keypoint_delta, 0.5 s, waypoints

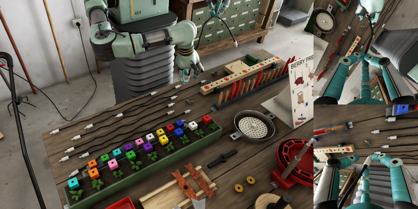R 139 609 800, 18 96 20, -97 15 18, 36, tips 0 -26 146, 23 13 147, -23 13 147. L 233 382 923, -18 98 -10, -98 -19 -9, 0, tips 0 4 147, 8 -5 147, -6 -4 148. Base. Camera 802, 0 70 72, 100 0 0

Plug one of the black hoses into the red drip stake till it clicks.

R500500500477504505523497496t500510500i491495500m509495500 L500500500461492497539507504t500473480i466520469m532519469 B500500500
